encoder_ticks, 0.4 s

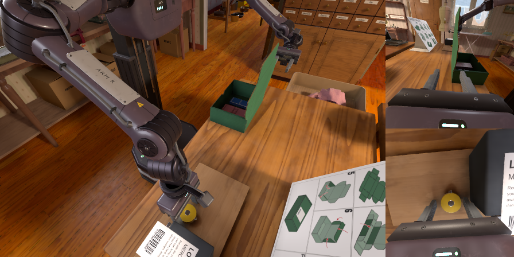R joints 92 64 -125 72 -48 8 -77, 519 -498 784, 18 0 -98, -1 -100 0, 66. L joints 66 47 -101 54 -8 79 -130, 569 208 888, -1 -98 -18, -100 1 0, 51. Torso joints 717. Base. Camera 655 -658 1324, -38 58 -72, 86 51 -4
3093,2776,622,2873,1507,2138,1177,66,2805,2584,900,2662,1952,2947,573,51,717,0,0,2048

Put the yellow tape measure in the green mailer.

3092,2776,622,2871,1506,2141,1175,59,2805,2584,900,2661,1952,2947,573,51,717,0,0,2048
